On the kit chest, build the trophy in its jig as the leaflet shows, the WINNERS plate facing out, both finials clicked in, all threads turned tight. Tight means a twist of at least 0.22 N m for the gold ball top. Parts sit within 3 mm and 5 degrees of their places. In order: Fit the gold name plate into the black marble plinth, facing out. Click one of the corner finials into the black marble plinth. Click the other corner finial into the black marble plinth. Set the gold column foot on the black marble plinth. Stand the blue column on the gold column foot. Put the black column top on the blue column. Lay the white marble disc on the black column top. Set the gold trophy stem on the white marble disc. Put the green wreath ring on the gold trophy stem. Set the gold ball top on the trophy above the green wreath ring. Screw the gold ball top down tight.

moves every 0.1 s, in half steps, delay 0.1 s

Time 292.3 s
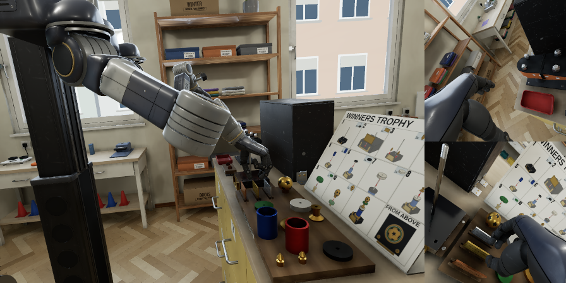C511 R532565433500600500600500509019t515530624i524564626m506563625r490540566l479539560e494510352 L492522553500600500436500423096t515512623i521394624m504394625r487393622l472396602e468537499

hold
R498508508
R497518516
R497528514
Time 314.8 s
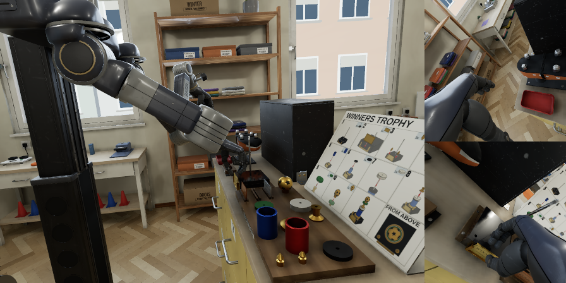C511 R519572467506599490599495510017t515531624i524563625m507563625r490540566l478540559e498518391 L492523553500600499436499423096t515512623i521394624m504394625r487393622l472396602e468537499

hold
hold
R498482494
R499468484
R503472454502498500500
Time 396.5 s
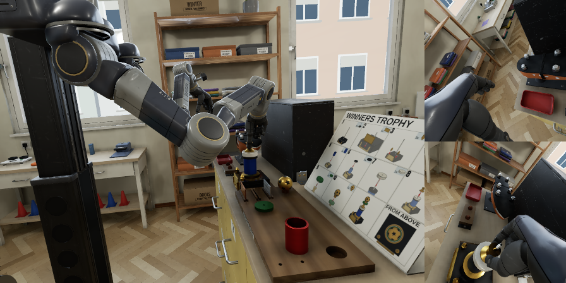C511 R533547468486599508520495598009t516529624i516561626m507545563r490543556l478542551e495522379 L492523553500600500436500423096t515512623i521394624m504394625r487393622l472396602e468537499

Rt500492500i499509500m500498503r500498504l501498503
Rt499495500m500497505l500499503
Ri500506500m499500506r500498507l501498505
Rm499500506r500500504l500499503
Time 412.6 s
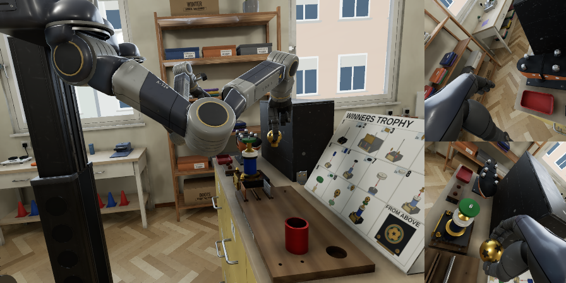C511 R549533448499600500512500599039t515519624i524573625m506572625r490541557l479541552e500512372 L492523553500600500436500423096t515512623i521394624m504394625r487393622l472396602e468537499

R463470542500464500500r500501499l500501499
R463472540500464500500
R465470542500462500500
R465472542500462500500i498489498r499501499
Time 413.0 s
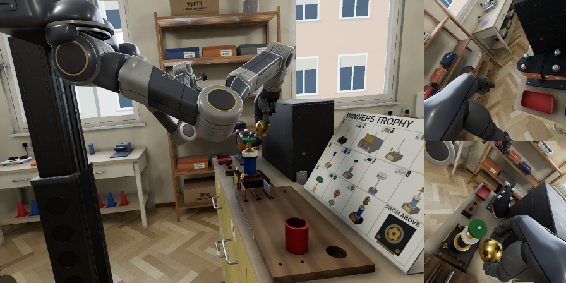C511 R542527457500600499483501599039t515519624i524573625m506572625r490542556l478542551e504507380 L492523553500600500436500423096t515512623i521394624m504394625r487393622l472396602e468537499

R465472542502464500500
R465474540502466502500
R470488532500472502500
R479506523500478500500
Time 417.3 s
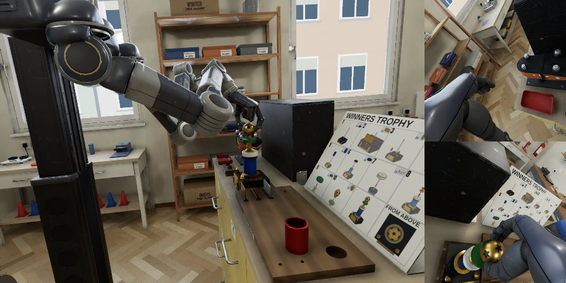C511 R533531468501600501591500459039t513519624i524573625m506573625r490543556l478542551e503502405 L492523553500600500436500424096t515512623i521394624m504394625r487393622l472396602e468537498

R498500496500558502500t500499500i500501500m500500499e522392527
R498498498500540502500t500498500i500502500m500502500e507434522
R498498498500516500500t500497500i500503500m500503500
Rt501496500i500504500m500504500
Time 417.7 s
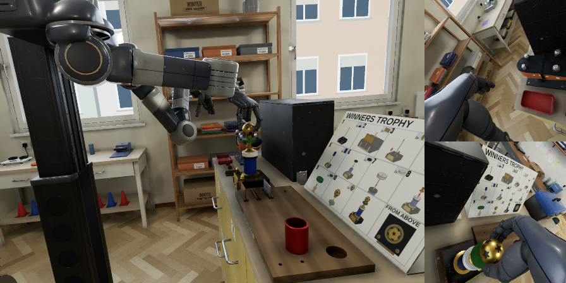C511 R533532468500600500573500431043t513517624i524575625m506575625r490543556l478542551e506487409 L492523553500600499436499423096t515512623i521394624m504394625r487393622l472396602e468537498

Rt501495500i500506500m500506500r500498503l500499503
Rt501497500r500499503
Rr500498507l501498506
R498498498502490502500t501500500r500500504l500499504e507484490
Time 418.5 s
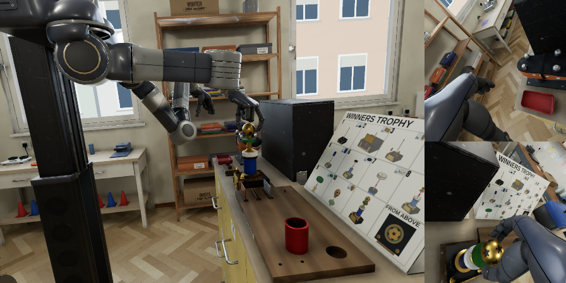C511 R534532468496600502592505461054t515512624i524581625m506581625r490541563l478540558e510484397 L492523553500600499436499423096t515512623i521394624m504394625r487393622l472396602e468537498

R500498498501392514500r500500502l501500501
R500498502499392514500
R500500504497394514500r500499501e499508454
R498498504493396514500r500499501l500499501
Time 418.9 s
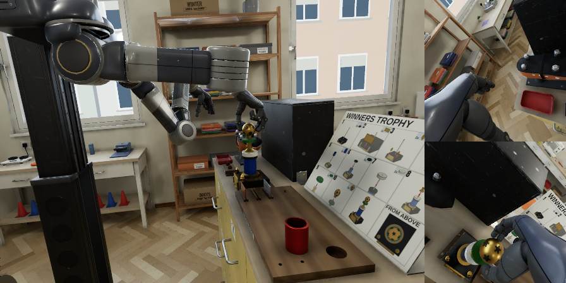C511 R533532468485599493590516540054t515512624i524581625m506581625r490541565l479540559e510486381 L492523553500600500436500423096t515512623i521394624m504394625r487393622l472396602e468537498

R498498504491396511500
R496498504490394507500
R494500502488392505500e502496536
R492500502486390503500
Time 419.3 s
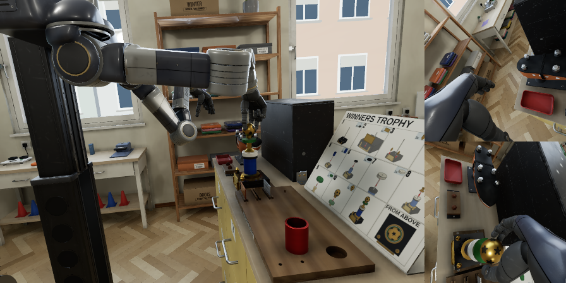C511 R533532468490596474533527590054t515512624i524581625m506581625r490540566l478539560e510487385 L492523553500600500436500424096t515512623i521394624m504394625r487393622l472396602e468537499

R492500502486390499500
R490500499486390495500e498486560
R490498497486390493500e495478550
R490498495489390491500e495472542
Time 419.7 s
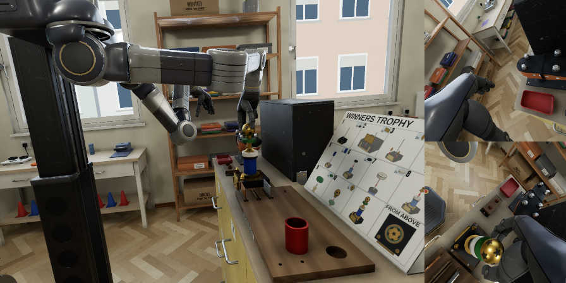C511 R533532469517593467457538582054t515512624i524581625m506581625r490540566l478539560e510484397 L492523553500600500436499423096t515512623i521394624m504394625r487393622l472396602e468537499

R491500491491390487500e498478532
R491500489493390486500e497490512
R493500488497390486500e500494498
R495500488499390486500e503492486
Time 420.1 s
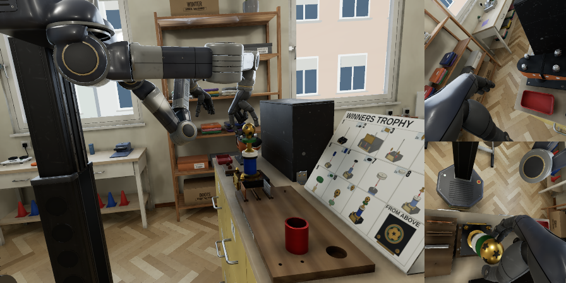C511 R532532468547588489415548521054t515512624i524581625m506581625r490540566l478539560e509480400 L492523553500600500436499423096t515512623i521394624m504394625r487393622l472396602e468537499

R499502486501392484500e504494470
R501502486505396486500t500505500i500495500m500495500e504496462 Le504502502
R501500488505412488500
R500500492504434492500t500505500i500495500
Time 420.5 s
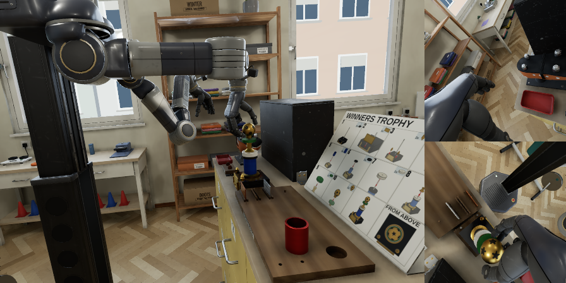C511 R533532467549582531431558457050t515514624i524579625m506579625r490540566l478539560e510479392 L492523553500600500436499424096t515512623i521394624m504394625r487393622l472396602e468537499

R500498496502464496500t500504500i500495500m500495500
Rt500504500i500495500m500500501
R498498500500498500500t500499500m500501500
Rt500504500i499499500m500498499
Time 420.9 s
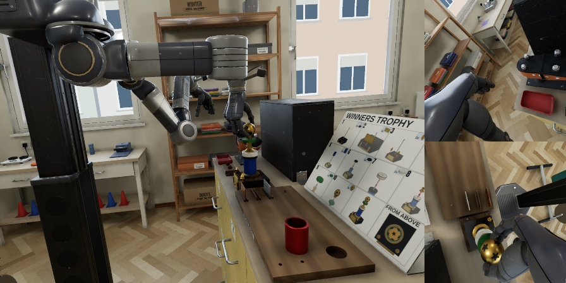C511 R533532467542580543444560443043t515517624i524574625m506576626r490540566l478539560e511480390 L492523553500600500436500424096t515512623i521394624m504394625r487393622l472396602e468537499

Rt501510498i499496499m500494498r500500497l501501498
R498500500502508500500t501517497i499492499m500491498
R496500502500532500500i499491498r500500497l501501497
R492498504500558500500t501516497i499490498m500491498r500500497l501500497e499498520
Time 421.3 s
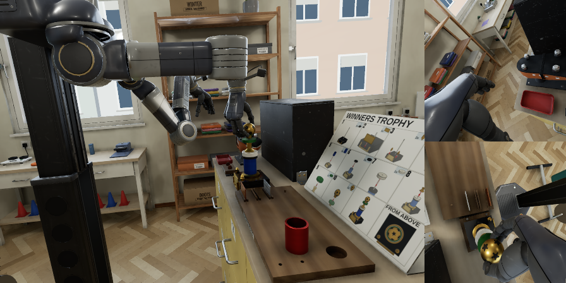C511 R533532467544580541441560446041t515519624i524574625m506575625r490540564l479540558e510480391 L492523553500600500436500424096t515512623i521394624m504394625r487393622l472396602e468537499

R492498507500584500500e498494530
R493500510500602500500r500500497l500500498e496500536 Le500500498
R495498512500610500500t502517497r500500497l500500498e494502538
R497498512500610500500e494498540
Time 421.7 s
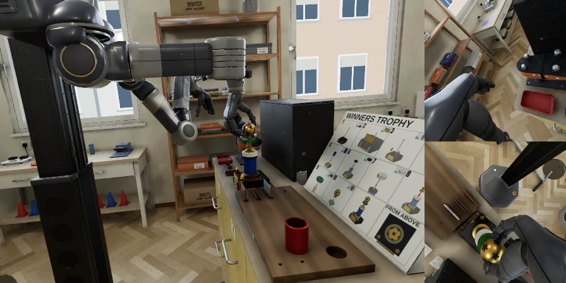C511 R532532468560580504420560494040t515519624i524574625m507575625r490540561l479540555e510479398 L492522553500600500436500423096t515512623i521394624m504394625r487393622l472396602e468537499

R501498510502610500500r500501497l500501498e494502536
R503498510502610500500e492504530
R505500508500610498500e492500528 Le498498498
R508500506500610498500r500501499l500501498e494496526
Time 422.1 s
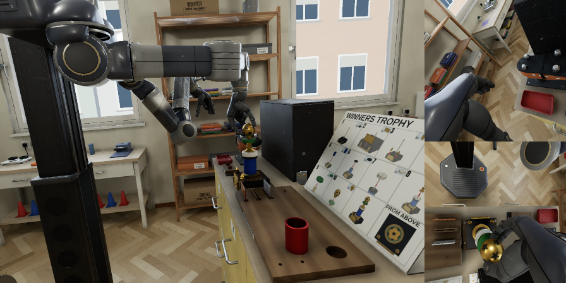C511 R533532469542580458442560556040t515519624i525574625m507575625r490541558l478541553e508479406 L492522553500600499436499423096t515512623i521394624m504394625r487393622l472396602e468537498

R510498505500610500500e495498520
R510498501500608500500e497498512
R510498499500608500500r500501499e498502500
R510498497500610498500e500504492
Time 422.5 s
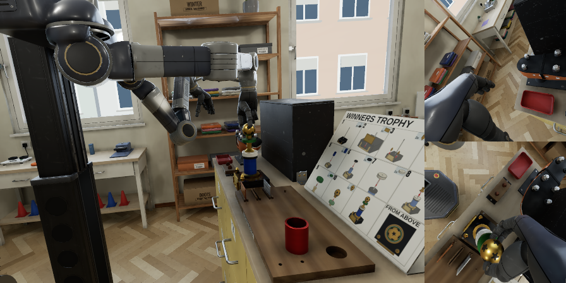C511 R533532469497580440503560580040t515519624i525573625m507575625r490542557l478542551e507479408 L492523553500600500436500423096t515512623i521394624m504394625r487393622l472396602e469537499

R508498493500610498500e505502484
R509500491500610500500e505502476
R507500488500610500500e508504472
R505498488500610500500e506506462
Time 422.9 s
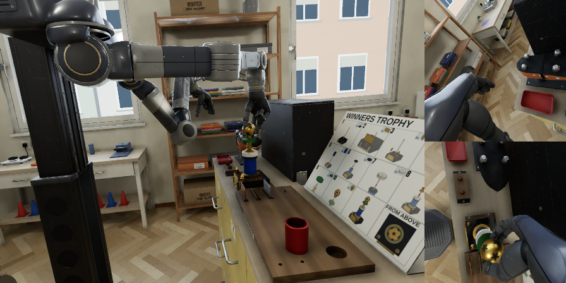C511 R534532469453580462561560551040t515519624i524573625m507575625r490542556l478542551e509480403 L492523553500600500436499423096t515512623i521394624m504394625r487393622l472396602e468537499

R501498486500610500500e507508458
R499500486500610500500e506508460
R497500486498610500500
R493498486498610500500
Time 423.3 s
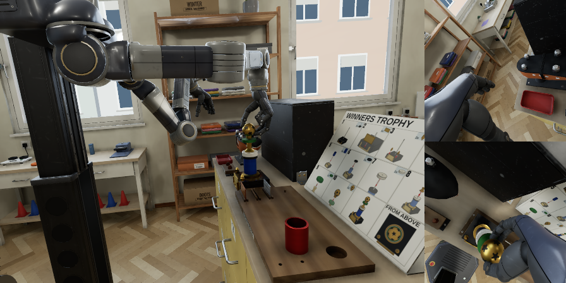C511 R534532468441580510579560489040t514519624i524573625m506575625r490542556l478542551e510482393 L492523553500600500436499424096t515512623i521394624m504394625r487393622l472396602e468537499

R491498487500610502500e500514466
R491500489500606502500t502512498i499494499m500494499e499512476
R491500491500590500500t501503500i500498500m500498500e501508488
R490498493500568500500t500499500i500501500m500501500
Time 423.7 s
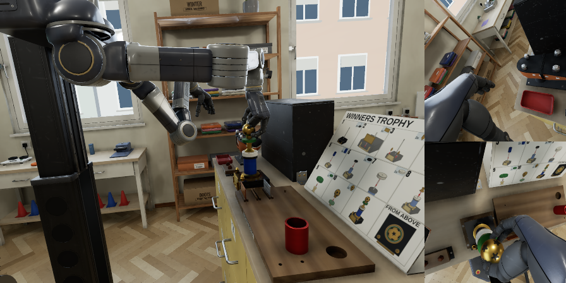C511 R534532467469580552542560432041t515519624i525574625m507575625r490542556l478542551e510484387 L492523553500600500436499424096t515512623i521394624m504394625r487393622l472396602e468537499

R494498498500536502500t500498500i500502500m500502500
Rt500497500i500503500m500503500
R498500498500502500500t500495500i500504500m500504500
Ri499506500m500505500r500498503l500499501
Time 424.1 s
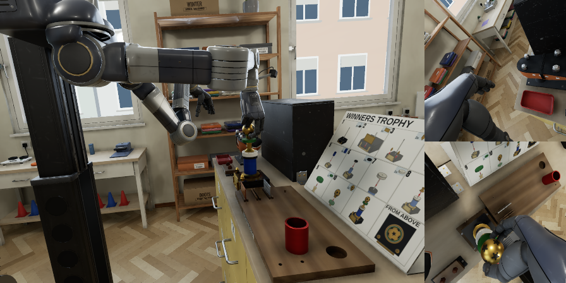C511 R534532467478580556530560426046t514516624i525576625m507578625r490542556l478542551e510485387 L492523553500600500436500423096t515512623i521394624m504394625r487393622l472396602e469537499

Ri499504500m500503500r500498506l501498505
Rr500498505l500498504
hold
Rt501500500r500500502l500499505
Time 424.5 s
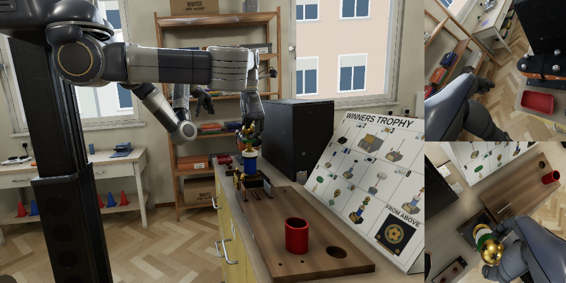C511 R534532467478580556530560426054t514512624i524581625m507581625r490540561l478540555e510485387 L492523553500600500436500423096t515512623i521394624m504394625r487393622l472396602e469537499

Rr500500502
hold
Rr500500502
Rr500500502
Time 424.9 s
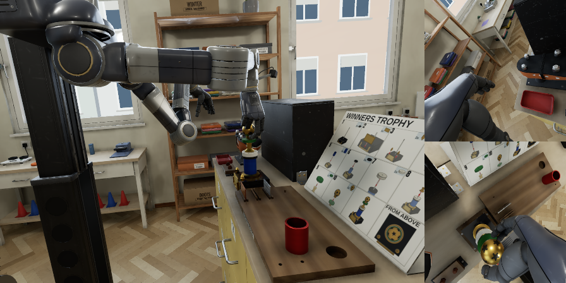C511 R534532467478580556530560426054t515512624i524581625m507581625r490540564l478539559e510485387 L492523553500600500436499423096t515512623i521394624m504394625r487393622l472396602e469537499

Rr500500502
R500498498500482500500
R502498500500454500500
R504500504500428500500e501488516
R504500506500406500500
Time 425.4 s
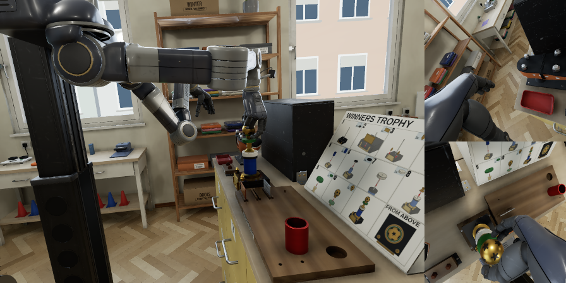C511 R534532467461580546551560439054t515512624i524581625m507581625r490540565l478539559e510484388 L492523553500600500436500423096t515512623i521394624m504394625r487393622l472396602e468537499

R504498508500394500500
R501498510502390500500e498488536
R499498510502390498500e498482538
R497498510500390498500
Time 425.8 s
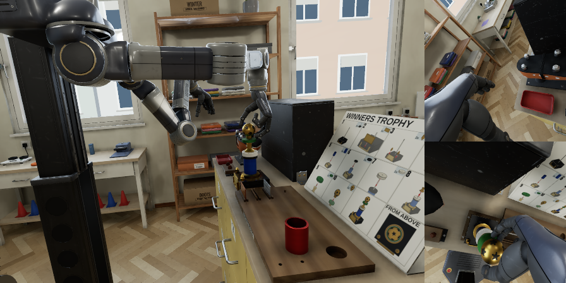C511 R534532468439579503579561496054t515512624i524581625m507581625r490540565l478539559e510481396 L492523553500600500436499423096t515512623i521394624m504394625r487393622l472396602e468537499

R494498508500390498500
R492498507502390500500
R490500505502390500500e494492538
R488500505500390498500e492492530
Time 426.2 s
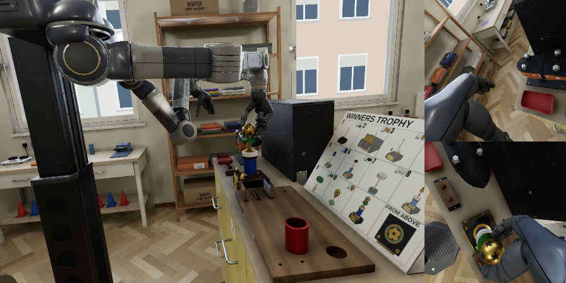C511 R534532469457579457555561557054t515512624i524581625m507581625r490540565l478539559e508480405 L492523553500600500436500423096t515512623i521394624m504394625r487393622l472396602e468537499

R488498503502390498500e495498524
R486498501502390500500e495498512
R484498497500390500500e498498506
R486498495500390498500e500502498
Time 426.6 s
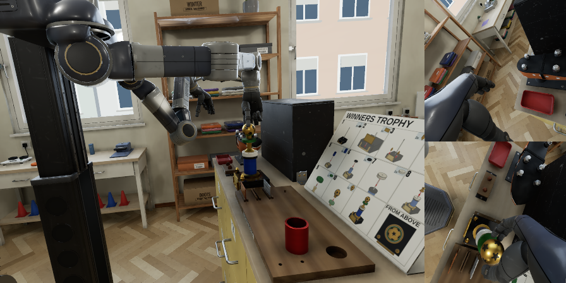C511 R533532469503580440495560580054t515512624i524581625m507581625r490540565l478539559e507479408 L492523553500600500436499423096t515512623i521394624m504394625r487393622l472396602e468537499

R486500493502390500500e503504488
R489500489502390500500e505504480
R491500487500392500500e505502476
R491498487500392500500e506502472
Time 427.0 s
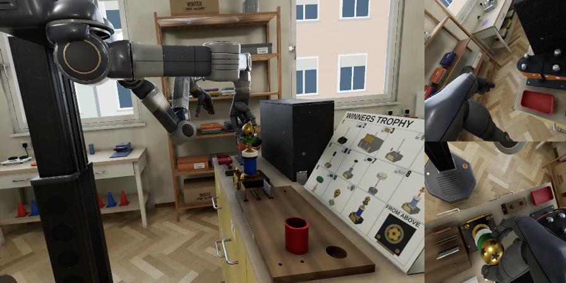C511 R533532469547580463437560550054t515512624i524581625m507581625r490540565l478539559e509479403 L492523553500600499436499423096t515512623i521394624m504394625r487393622l472396602e468537498

R493498486500390500500e506504468
R497498486500390500500e506500466 Le500500500
R499500486500392500500e506500468
R501498486500392500500t500501500i500499500m500499500e504502462
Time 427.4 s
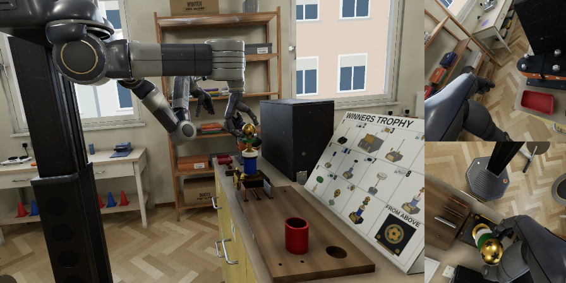C511 R532532468559580510421560486054t515512624i524581625m507581625r490540565l478539559e510480396 L492523553500600500436499424096t515512623i521394624m504394625r487393622l472396602e468537499

R503498488500402500500t500505500i500495500m500495500e504496470
R503500490500420500500
R500498494500448500500t500505500i500495500m500495500
Rt500504500i500495500m500495500
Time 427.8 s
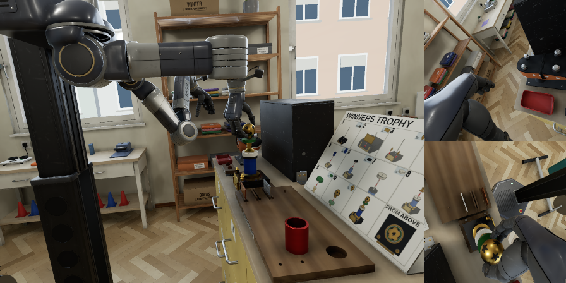C511 R533532467543580542443560445045t515517624i524576625m507577625r490540565l478539559e511480390 L492523553500600500436500424096t515512623i521394624m504394625r487393622l472396602e469537499

R498500498500496500500t500504500i500495500m500495500
Rt500499500i500495500m499500500
Rt500503499i499499500m500498499
R498498500500518500500t500510498i499497499m500495498r500500499l501501498
R496498504500546500500t501518497i499494499m500492498r500500497
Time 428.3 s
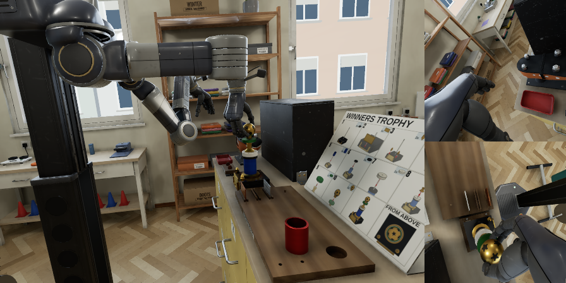C511 R533532467543580542443560444042t515517624i524573625m506575625r490540565l478539559e511480390 L492523553500600500436500423096t515512623i521394624m504394625r487393622l472396602e469537499

R494500508500572500500t502518497i499492499m500491498l501501497e498498530
R491500509500594500500m500490498r500500497e498496538
R493500512500606500500i499491498r500500497l500500498e496500540 Le498500498
R497500512500610500500t502517497l500500498e494500540
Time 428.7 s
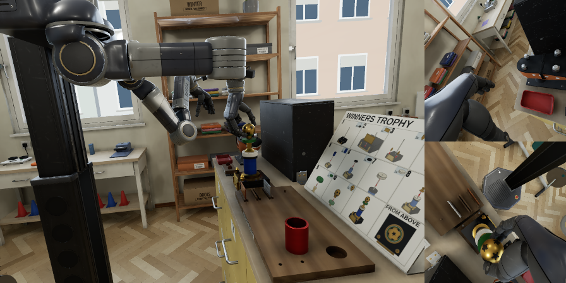C511 R532532468559580510421560486040t515519624i524572626m507574625r490540562l479540556e510480397 L492523553500600500436500423096t515512623i521394624m504394625r487393622l472396602e469537499

R501500510500610500500r500500497l500500498
R503498510500610500500
R505500508500610500500r500501497l500501498e492502532
R508500506500610498500e493498524
